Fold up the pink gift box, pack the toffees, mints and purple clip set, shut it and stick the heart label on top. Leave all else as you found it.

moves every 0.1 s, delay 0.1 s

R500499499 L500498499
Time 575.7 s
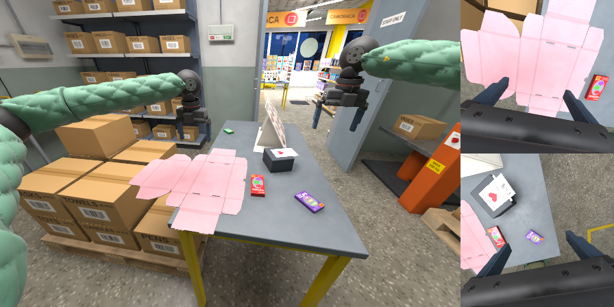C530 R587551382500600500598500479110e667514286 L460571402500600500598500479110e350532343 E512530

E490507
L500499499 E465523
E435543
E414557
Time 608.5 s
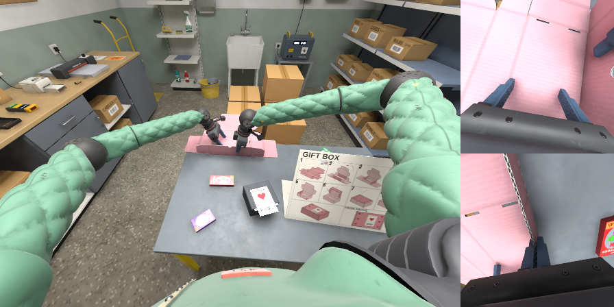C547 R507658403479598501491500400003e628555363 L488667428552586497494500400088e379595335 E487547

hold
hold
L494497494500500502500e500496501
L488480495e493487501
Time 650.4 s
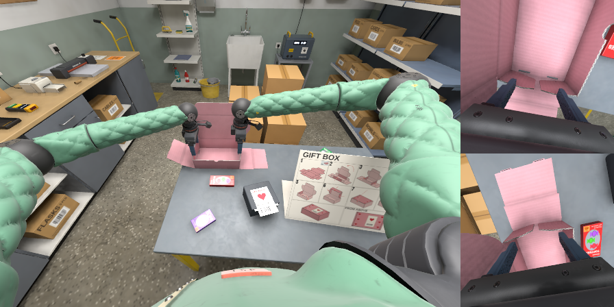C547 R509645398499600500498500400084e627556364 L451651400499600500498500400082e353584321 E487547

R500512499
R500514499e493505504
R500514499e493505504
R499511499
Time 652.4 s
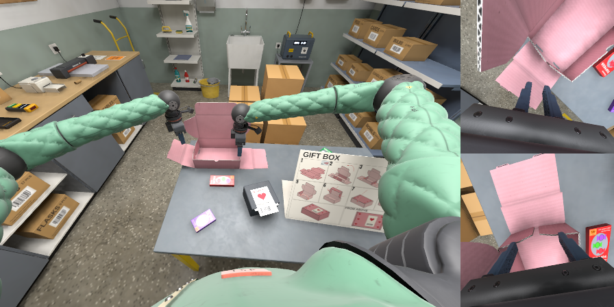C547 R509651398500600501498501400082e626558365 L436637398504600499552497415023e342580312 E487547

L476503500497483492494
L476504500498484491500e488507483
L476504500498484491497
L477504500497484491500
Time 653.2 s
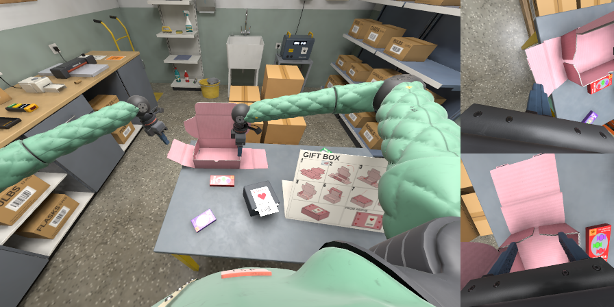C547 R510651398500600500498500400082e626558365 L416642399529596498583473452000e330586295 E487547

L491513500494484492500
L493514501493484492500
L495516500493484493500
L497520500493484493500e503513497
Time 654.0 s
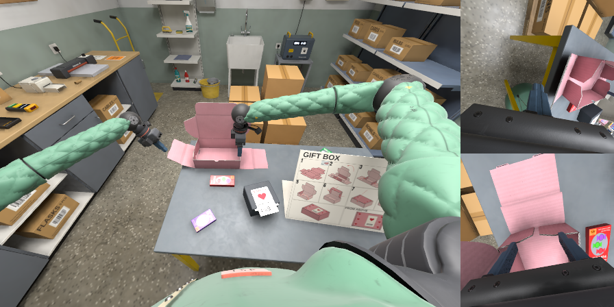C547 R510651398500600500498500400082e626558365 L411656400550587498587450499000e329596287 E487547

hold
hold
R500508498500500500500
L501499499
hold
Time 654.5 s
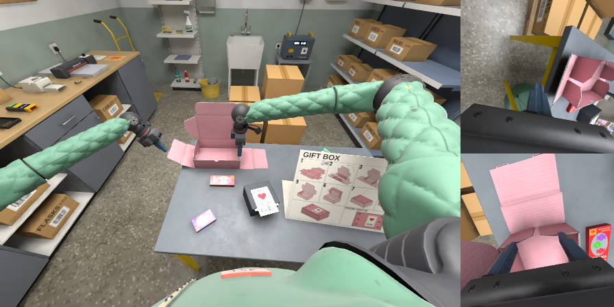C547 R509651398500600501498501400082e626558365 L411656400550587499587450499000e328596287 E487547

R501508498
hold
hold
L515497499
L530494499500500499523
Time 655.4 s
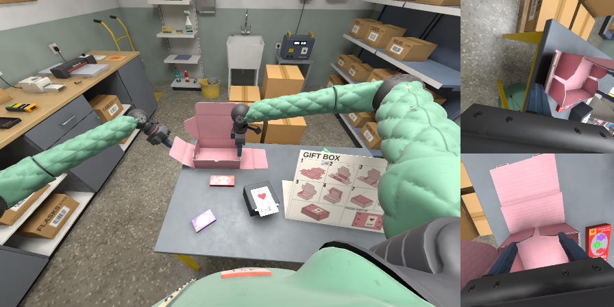C547 R509651398500600500499500400083e625558365 L425650400553585500585447499000e331597290 E487547

L529487499502498490540
L532494499503498488540
L537503501504497489540
L537503502504497491540
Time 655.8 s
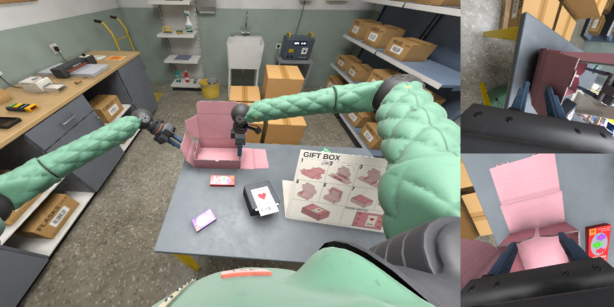C547 R510651399501600501499501400084e626558365 L436646400565576505576435499043e333600291 E487547

L539505502505496494532
L537505504506494497504e513513509
L533505505507493501500
L528506506509492506488
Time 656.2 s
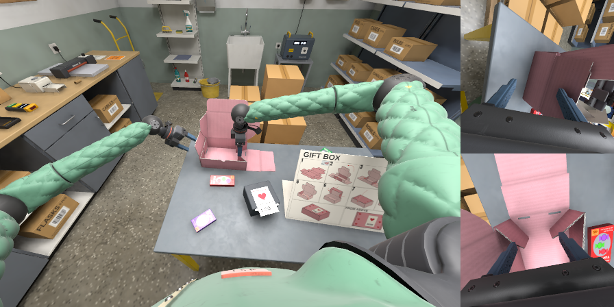C547 R510651399501600502498502400083e626558365 L451647401569571514571430499082e336606292 E487547

L518507506509493511500
R500507497 L511509506508494515497
L507511507507495517500
L504511506506495518495
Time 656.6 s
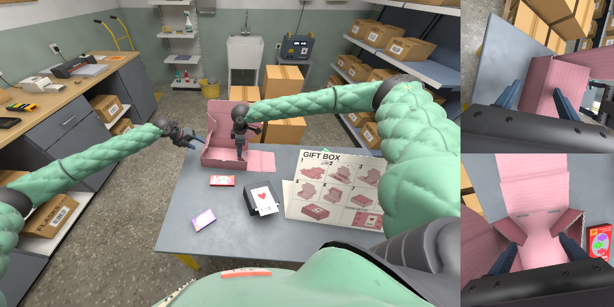C547 R509651399501600501498501400083e625558366 L457649405556577529581442497067e339605297 E487547

L502511506506495519500
L500511506507496520495e514492521
L499511506507496520500e515493521
L497512506507496519493e515497519
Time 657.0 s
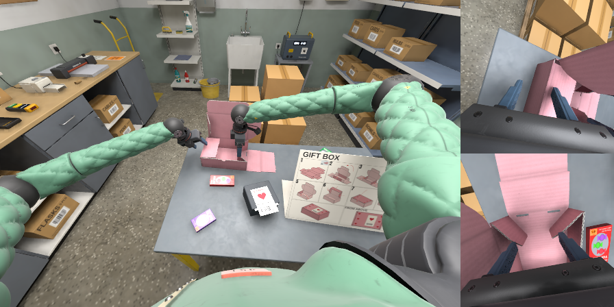C547 R509652399500600501499501400082e625558366 L458652407534585540593464497059e342601303 E487547

L496514506506497518500e515499517
L493519505505498518490e516501516
L491522505504498517500e515502514
L488522504503497516488e513502512
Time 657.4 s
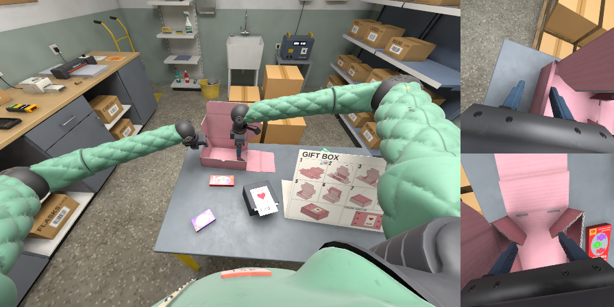C547 R508652399499600500499500400082e624559366 L458655408515586548599485496050e346599310 E487547

L485525503501498513500
L484528501500498510500
L493513500
L497502498500500503481
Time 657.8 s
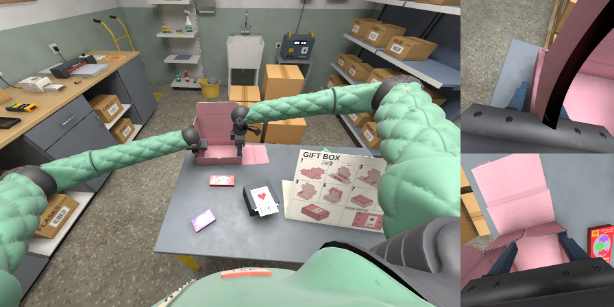C547 R509653398500600501499501400083e625559364 L455664409502587550600498498038e350601311 E487547

L497497497
L494496497500500501490
L492496498500500501490
R499496499 L492497500500500501490
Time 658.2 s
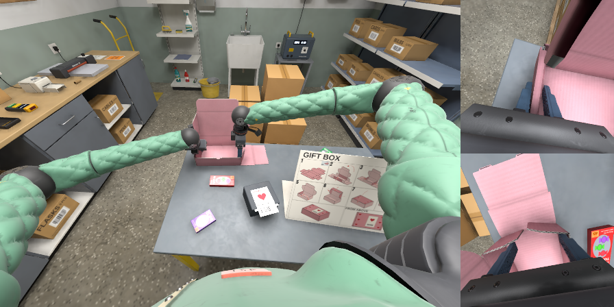C547 R509653397500600500498500400084e625559364 L453663408501587550600499499020e349600310 E487547

R499486500 L494498500501500501491
R500475499500499500492 L497499500501500501492
R504472498500495501500 L499499499500500501493
R508477498501490502481
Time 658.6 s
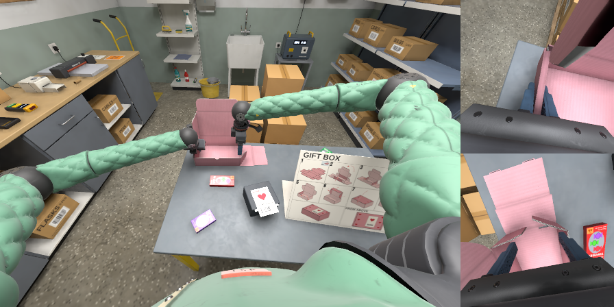C547 R510646397499600501500501400079e627557363 L452663408501587550600500499011e348600309 E487547

R511485499501485504500
R512493499501483505488 L500500499
R512497499502482505500 L499505499
R512497499502482504490 L499510499
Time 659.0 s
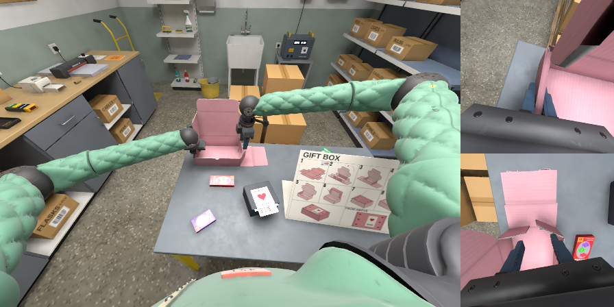C547 R515641397493600502522503402053e634555359 L452663408500587550600500499010e348600310 E487547

R512498499502483504500e512501491 L499512498
R512499499502483504492e511502491 L499516498
R512499499502482504500e513502490 L499519499500501500500
R512500499503482504492 L499522499e505510501
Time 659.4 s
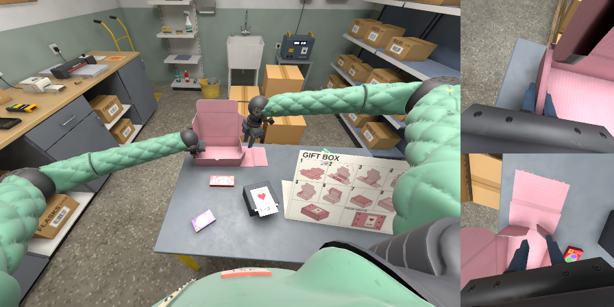C547 R520641398486599502547508412035e641555354 L451666409501587549600500499010e348602310 E487547

R511501500503483504500 L499521499
R511501501504483504495
R511502500504483504500
R511501500504483503495
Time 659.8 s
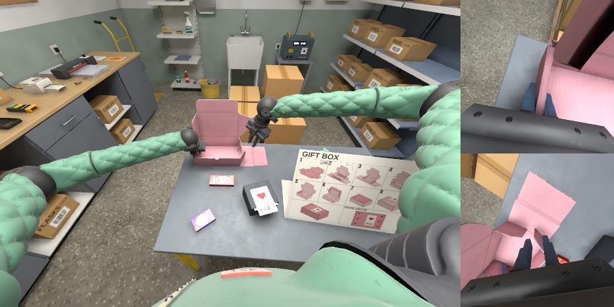C547 R525642399479598503568517428022e647555349 L451666409500588547600500499010e348601312 E487547

R511501500504483503500
R511502499505482504495
R511503499505482504500
R511503499505483503497
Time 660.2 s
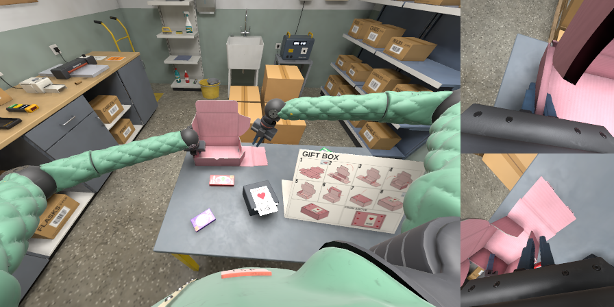C547 R530643399473596503583525450012e653557343 L451666409500589546600500499009e348601312 E487547

R511503499505483503500
R511503499505483504500e510501489
R514505499505483504500e509501489
R516507499505483505492
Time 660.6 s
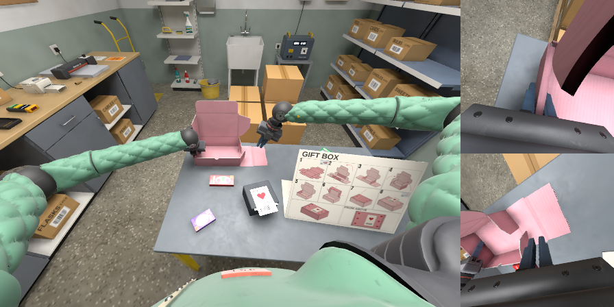C547 R536645399467594503591533475007e658558337 L451667409500589546600500499009e348601312 E487547

R520513499505484507500
R526518499505486508500
R531525499503492509500
R532528499501498510500
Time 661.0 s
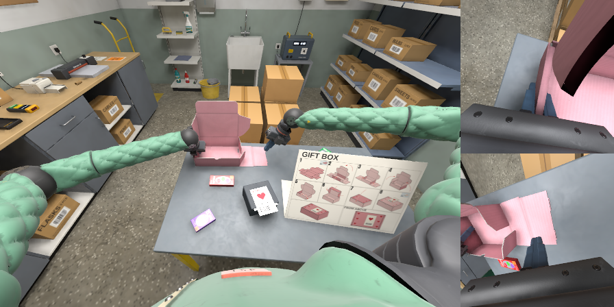C547 R546652399457590501590543498000e665561329 L451667409500589546600500499009e348601312 E487547

R521519499501500506500
R506505499501500502500
R498498500
hold
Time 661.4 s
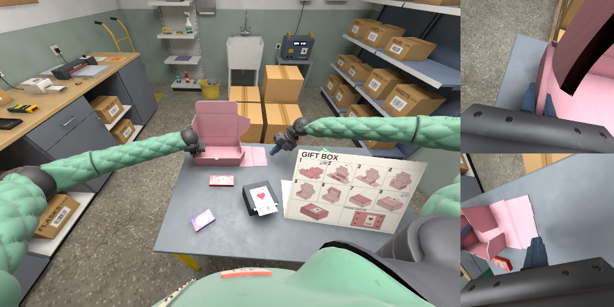C547 R553659398450586501586550499000e669563322 L451667409500589546600500499009e348601312 E487547

R496499499500500499500
R478501494500500495500
R458503488501500491500e476500535
R448504485501500488500
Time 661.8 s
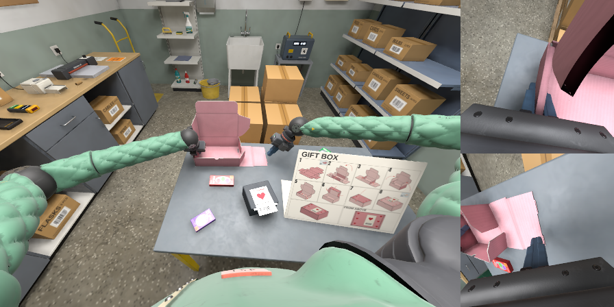C547 R546660397454589501589546499000e667564325 L451667409500589546600500499009e348601312 E487547

R448503486501500488500
R449503488501500488500
R453503492501500489500
R459500503502501490500e456501541
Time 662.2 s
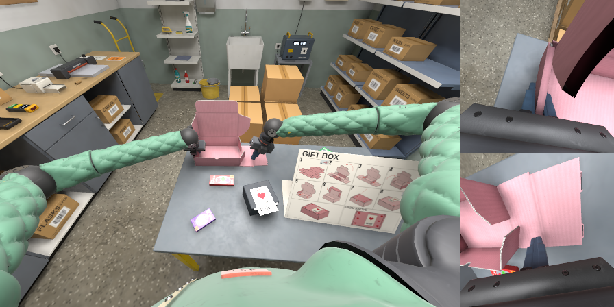C547 R525661392470595503595530500000e653564343 L451666409501589546600500499009e348600312 E487547

R465498513503501491500e457498537
R467497516503500492500e459497533
R468498512502500494500
R470498498502500496500
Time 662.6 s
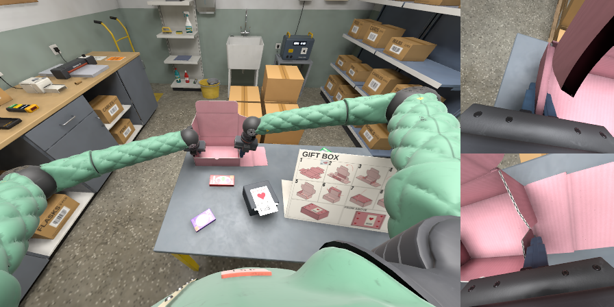C547 R510662397483598506598517500000e635564359 L451667409500589546600500499009e349601312 E487547

R473500485502500497500
R479500479502500499500
R486499481
R493499488
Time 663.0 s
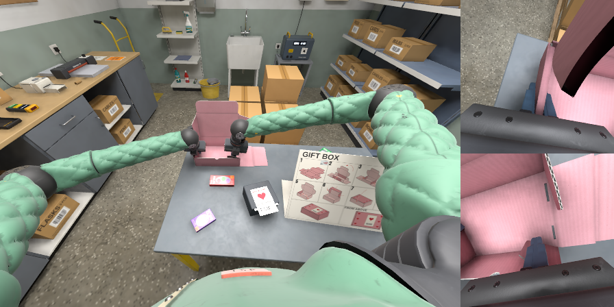C547 R500662391486599509599514500000e625565365 L452667409500589546600500499009e349601312 E487547

R499499497
R509499513
R520498524e509494495
R531498518
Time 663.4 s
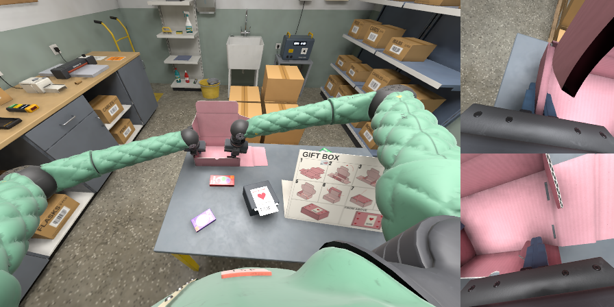C547 R502662393486599509599514500000e625565365 L452667409501589546600500499009e349601312 E487547

R538498506500500501500
R543497503499500505500
R545496505498500510500
R545496506498499512500
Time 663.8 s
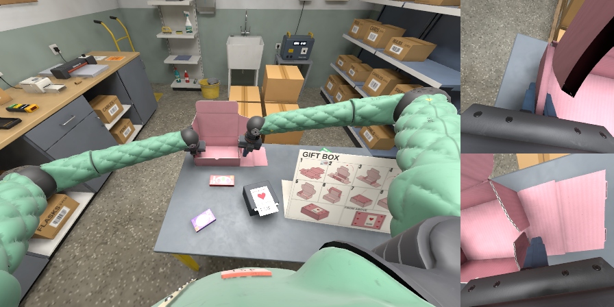C547 R519661397480598508598520500000e639563356 L451667409500589546600500499009e349601312 E487547

R546497507497499513500e541499461
R545498507497499513500e535499463
R545500507497499513500e531501464
R547502507497500512500
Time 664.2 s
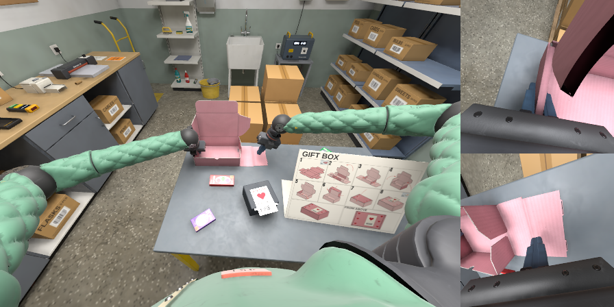C547 R539660400462592503592538500000e657563338 L451667409500589546600500498009e348601312 E487547

R543503506498500511500
R527501504499499507500
hold
R498499499500500500500
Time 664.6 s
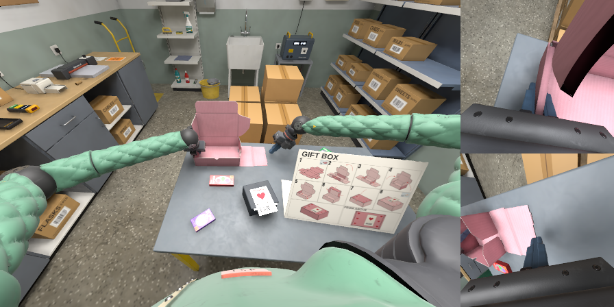C547 R553661403450586501586550500000e667564325 L451667409500589546600500498009e348601312 E487547

hold
R499500499
R499504499 L500512502
R497509498 L500505502
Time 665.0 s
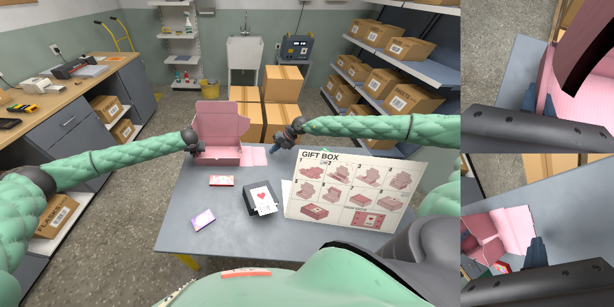C547 R553662403450586501586550499000e667564325 L451667409500589546600500499009e348601312 E487547

R496510498 L501499502
R496508498 L501494502
R498504497 L500494500505500500500
hold
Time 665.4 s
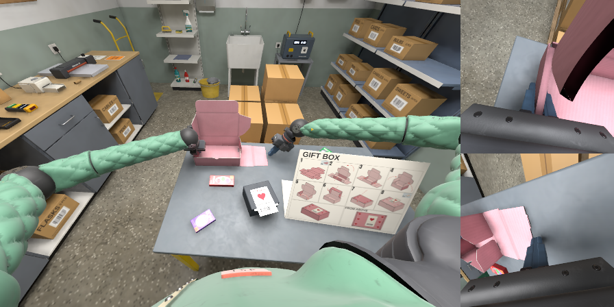C547 R552666401450586501586550499000e666565324 L451665408501588548600500498010e348600310 E487547

hold
L500498499501500500495
L500499499501500500495
L499500500501500500495
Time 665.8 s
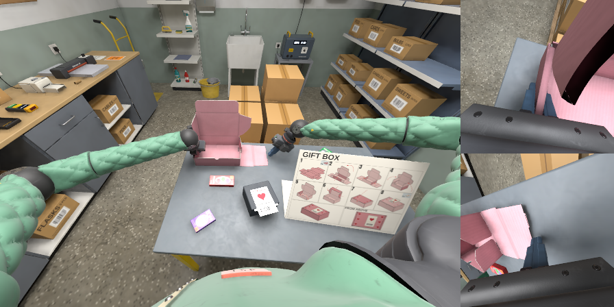C547 R552666401450586501586550499000e667565324 L452665409501587549600500498009e348601310 E487547

L499500499
R499499499
hold
hold
L499499499500500497500
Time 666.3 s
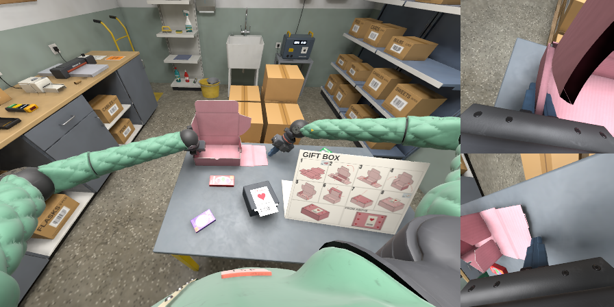C547 R552666401450586501586550499000e666565324 L451665408501587550600500499009e348601310 E487547

L499499499500500494500
L498499499500500493500
R496499499 L498498499501500493500
R484498499
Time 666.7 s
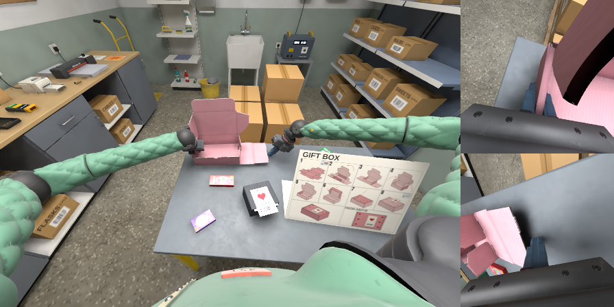C547 R552666401450586501586550499000e666565324 L451665408507587549600492499009e346602307 E487547

R473494499
R477482499e488496517
R485471499500500500511 Le504499505
R486471499 L504499499501500499500
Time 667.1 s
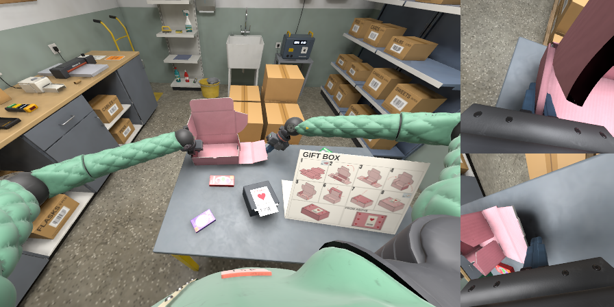C547 R544661401450586501586550499000e664564328 L450665408507587549600492499009e345602306 E487547

R485475498500500501527 L504500498501501501500
R483480499500500502500 L504501498500501502500
R481482500501500503519 L503502499501501503500
R479484500501501504500 L503502499501501503500
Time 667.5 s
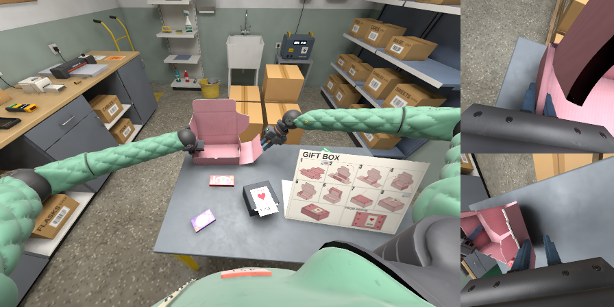C547 R538651401448585501585552499036e663562330 L451665409503587549600496500009e346601308 E487547

R478486499502501505526 L502502499502501503500
R476489499503501506500
R471493500503502507516
R468498501503503507500 L501501499
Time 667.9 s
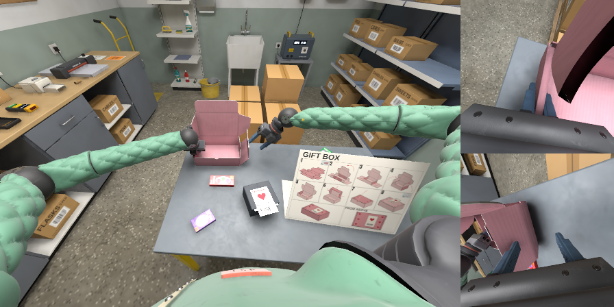C547 R528647401441581504581559500080e661562332 L451665409500588548600500499009e348600310 E487547

R466500503504503507500e483508519
R467502504505504506500e482505520
R468504504505505503494e481505521
R470505504507506500500
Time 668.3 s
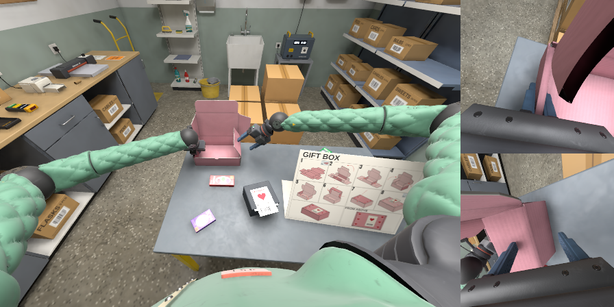C547 R514648403434574512575566499081e656564338 L451666408500588548600500499009e348600310 E487547

R473504505508507497488
R480505506509507492500
R489506507509507487496
R495505507508506485500
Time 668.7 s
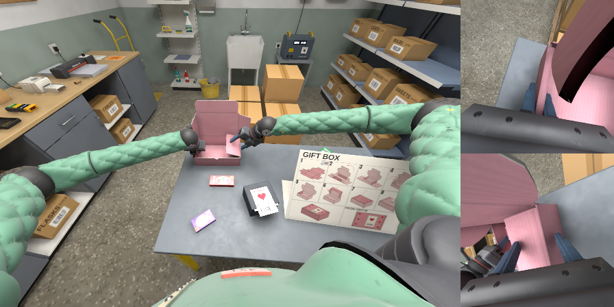C547 R505650406442577527580561500065e649566345 L451665408500588548600500499009e348600310 E487547

R497505506508505484496
R498506506507504483500
R498506505507503483495e472498523
R499507505507503483500
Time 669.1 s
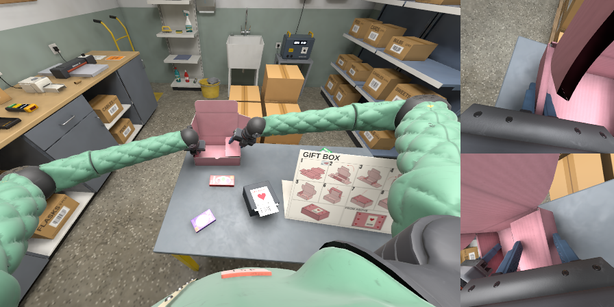C547 R504653409464585539592539499058e641567352 L451666409499588548600501500009e349600311 E487547

R500507505507502484493
R501508504505501485500
R501509502504501486493
R503512502504501487500
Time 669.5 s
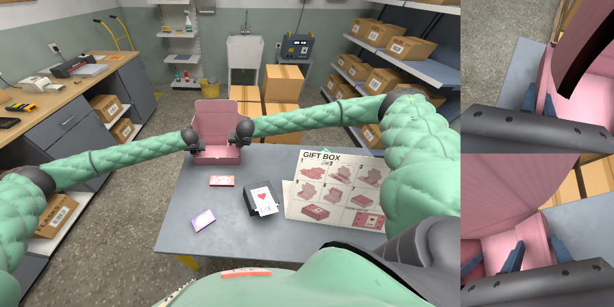C547 R505655410486587547599517499047e631566360 L451666408499588547600501500009e349600311 E487547

R502514502503500488492
R503518500501500491500
R503519499500500495500
R502513499
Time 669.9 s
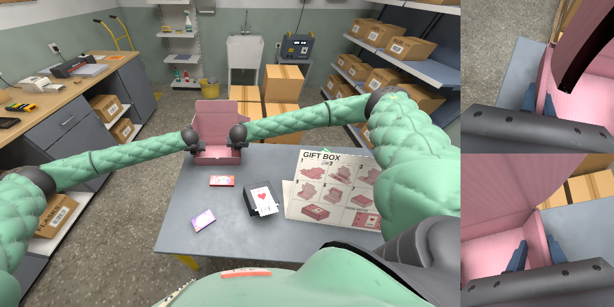C547 R507661411500586550600501499039e623566365 L452666408500588548600500500009e349601311 E487547

R502505499500500500480
R504499499500500500500
R504498498500500499490
R506497499500500499490
